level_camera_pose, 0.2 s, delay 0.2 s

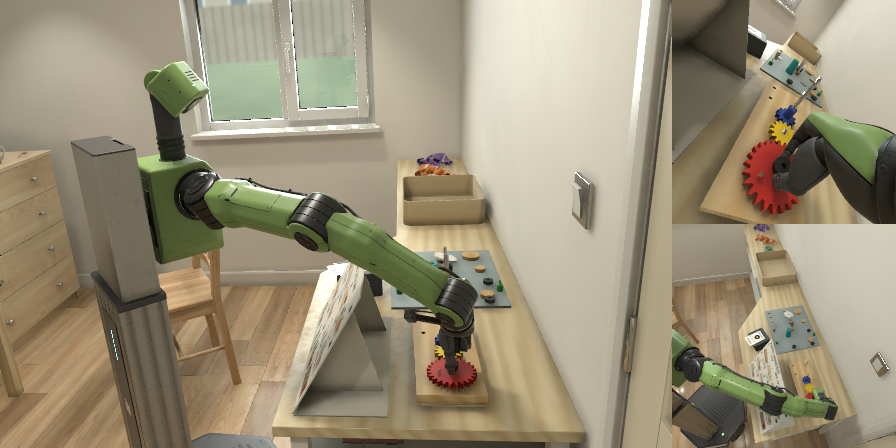R 197 671 1025, 1 100 0, 27 0 96, 11, tips 15 29 125, 15 66 125, 6 45 70, -10 42 61. Base. Camera 737, -2 32 95, 100 6 0
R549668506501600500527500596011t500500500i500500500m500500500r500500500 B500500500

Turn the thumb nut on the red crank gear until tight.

R549668506501600500527500596018t499495500i502505500m500500499r500500499
